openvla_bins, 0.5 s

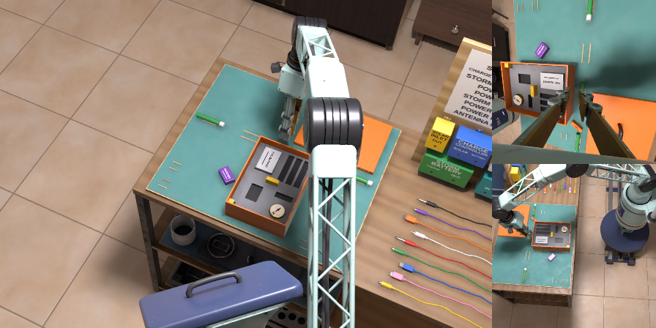R 127 -102 2081, -13 75 65, 45 -54 71, 24. Base. Camera 2612, 4 -54 -84

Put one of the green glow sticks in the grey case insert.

129 131 158 130 116 122 34 128 128 128
